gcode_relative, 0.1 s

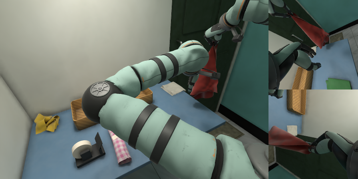R 517 -141 1160, 22 -60 -77, 90 43 -8, 0, tips 12 37 104, 17 43 106, 3 37 104. L 445 33 1035, 7 -1 -100, -62 78 -5, 30, tips 12 -18 104, 18 -61 106, 3 -61 105. Base. Camera 86 427 1370, 77 -31 -56, -42 -91 -8

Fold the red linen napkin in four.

T1 G91 G1 X8.2 Y2.8 Z0.0 A-1.1 B0.0 C-0.1 S0.0
T2 G91 G1 X-0.6 Y-1.3 Z-1.5 A1.4 B-2.6 C-1.1 S30.2
